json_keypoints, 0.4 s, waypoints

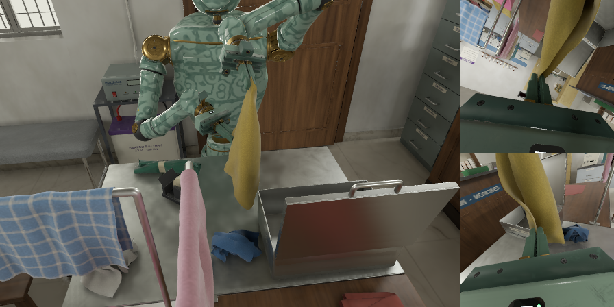R 514 35 237, 75 62 -23, 63 -77 0, 2. L 572 84 436, 92 15 -36, -25 94 -25, 2. Base. Camera 1322 26 769, -81 0 -59, 2 100 -3
{"right": {"points": [423.4, -38.6, 264.4, 506.9, 43.8, 237.1, 520.8, 26.8, 237.2]}, "left": {"points": [461.8, 65.4, 479.3, 569.6, 93.9, 433.6, 575.1, 73.3, 439.0]}, "base": [0.0, 0.0, 0.000]}

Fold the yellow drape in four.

{"right": {"points": [420.0, -50.3, 289.9, 494.1, 36.8, 251.8, 510.1, 20.3, 252.0]}, "left": {"points": [454.9, 98.6, 484.7, 558.8, 116.7, 426.3, 565.6, 97.4, 436.9]}, "base": [0.2, 0.0, 0.000]}
